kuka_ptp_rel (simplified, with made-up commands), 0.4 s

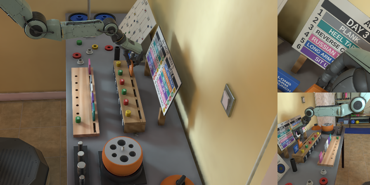R joints -15 29 63 -4 -54 9, 752 195 146, 1 3 -100, 99 14 2, 2, tips 19 44 149, 31 64 150, 8 67 150, -14 52 68. Torso joints 825. Base. Camera 695 -1397 1254, 5 77 -63, 100 0 8

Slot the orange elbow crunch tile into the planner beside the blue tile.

PTP_REL {A1 0.02, A2 0.31, A3 -2.72, A4 -0.12, A5 2.40, A6 0.20}
GRIP(0.0)
